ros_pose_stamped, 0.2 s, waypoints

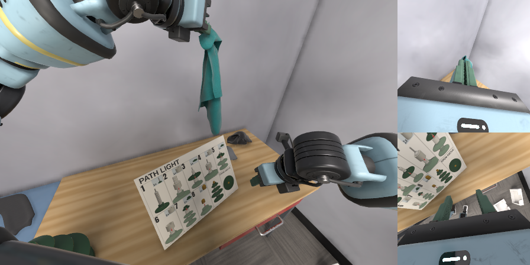R 389 -151 1085, 38 11 -92, 29 -96 0, 56. L 540 63 1470, 88 -42 -22, -43 -90 0, 3. Base. Head 9 35. Camera 111 13 1451, 81 12 -58, 15 -99 0
right_pose: {position: {x: 0.3891, y: -0.1506, z: 1.0854}, orientation: {x: -0.969, y: -0.142, z: -0.198, w: 0.028}}
right_gripper: {position: 0.0562}
left_pose: {position: {x: 0.5399, y: 0.0627, z: 1.4697}, orientation: {x: 0.762, y: -0.173, z: 0.609, w: 0.138}}
left_gripper: {position: 0.0026}
base: {forward: 0.0000, left: 0.0000, turn_left: 0.000}
head: {pan: 0.151, tilt: 0.619}

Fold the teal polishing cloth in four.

right_pose: {position: {x: 0.3894, y: -0.1507, z: 1.0850}, orientation: {x: -0.971, y: -0.136, z: -0.194, w: 0.027}}
left_pose: {position: {x: 0.5319, y: 0.0523, z: 1.4703}, orientation: {x: 0.761, y: -0.175, z: 0.609, w: 0.139}}
left_gripper: {position: 0.0000}
base: {forward: -0.0001, left: 0.0001, turn_left: 0.000}
head: {pan: 0.149, tilt: 0.619}
